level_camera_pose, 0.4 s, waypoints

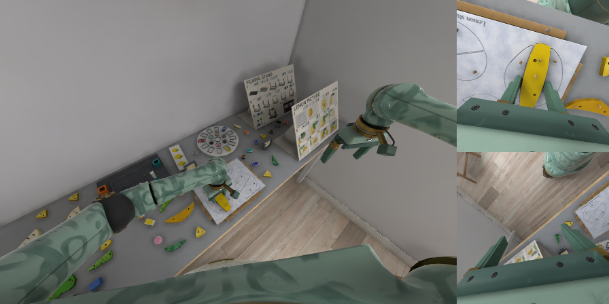R 380 404 315, 0 100 0, -99 0 -14, 110. L -42 639 280, 1 100 0, -78 0 -63, 47. Base. Head -8 50. Camera 667, 0 77 64, 100 0 0
R595601329500600500401500486110 L490660320501600500422500437047 B500500500 E500500

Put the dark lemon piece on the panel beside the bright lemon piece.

L485650318501600500412500453047
